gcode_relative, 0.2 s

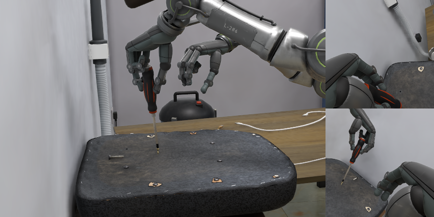R 829 -82 374, 27 41 -87, 70 54 47, 44, tips 18 24 148, 28 86 149, 8 86 149, -12 48 79, -26 47 71. L 915 172 421, 10 -1 -99, -81 57 -9, 22, tips 19 -37 147, 28 -76 149, 8 -78 149, -12 -48 76, -25 -47 68. Camera 677 1450 672, 16 -96 -23, -99 -15 -4

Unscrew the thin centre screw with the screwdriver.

T1 G91 G1 X0.0 Y0.0 Z0.0 A0.0 B0.0 C0.0 S44.3
T2 G91 G1 X-0.5 Y-0.3 Z-1.2 A0.0 B0.0 C0.0 S7.4
T2 M100 (thumb) 0.0 -1.6 -0.4
T2 M100 (index) -0.3 3.4 -0.5
T2 M100 (middle) 0.1 2.8 -0.6
T2 M100 (ring) 0.0 0.0 -1.9
T2 M100 (little) 0.7 -1.1 -2.5
